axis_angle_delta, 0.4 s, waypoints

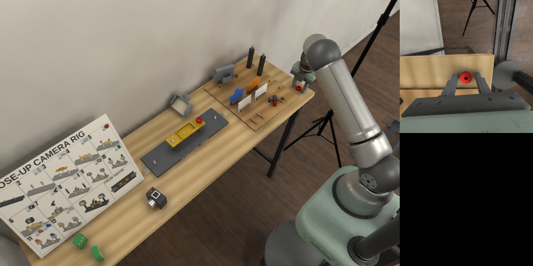R 512 -345 15, 0 0 -100, -100 -6 0, 42. Base. Camera 85 679 1060, 42 -39 -82, -67 -74 1

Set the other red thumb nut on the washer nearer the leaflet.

position: 0.0 0.0 0.0; gripper: 1.5
base: 0.0 0.0 0.0
